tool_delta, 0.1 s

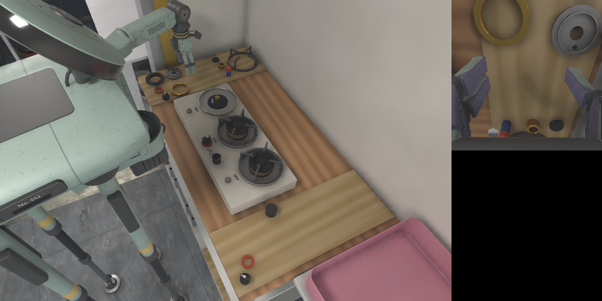R -185 863 1148, 0 100 -1, -47 1 88, 92. Base. Camera 1763, -1 79 61, 100 1 0

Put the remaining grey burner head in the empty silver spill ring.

R525553521499499468499 B500500500
